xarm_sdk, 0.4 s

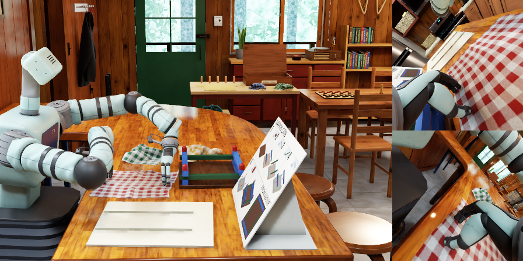R 320 7 1018, 0 0 -100, 4 100 0, 43, tips 12 12 104, 17 67 106, 4 67 105. L 539 -6 1016, 0 0 -100, -4 100 0, 42, tips 12 -12 105, 18 -67 106, 3 -66 105. Base. Camera 695 -1695 1626, -3 97 -24, 100 3 0
right.set_servo_cartesian([320.2, 7.3, 1017.6, -180.0, -0.1, 177.8])
right.set_gripper_position(451)
right.move_thumb(12.3, 11.5, 104.3)
right.move_index(17.4, 66.6, 105.5)
right.move_middle(3.6, 67.2, 105.2)
left.set_servo_cartesian([539.2, -5.8, 1016.5, -180.0, 0.0, -177.8])
left.set_gripper_position(441)
left.move_thumb(12.3, -12.0, 104.7)
left.move_index(17.6, -66.6, 105.5)
left.move_middle(3.0, -66.3, 105.0)
base.move(0.0, 0.0, 0.0)

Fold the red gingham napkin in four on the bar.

right.set_servo_cartesian([320.9, 6.7, 1009.7, -180.0, -0.1, 177.8])
right.set_gripper_position(452)
right.move_thumb(12.4, 11.2, 104.3)
right.move_index(17.9, 66.9, 105.5)
left.set_servo_cartesian([535.4, -5.3, 1010.5, -180.0, 0.0, -177.9])
left.set_gripper_position(444)
left.move_thumb(12.4, -12.4, 104.7)
left.move_index(17.9, -67.0, 105.1)
left.move_middle(3.1, -66.4, 104.9)
base.move(0.2, -0.2, 0.0)
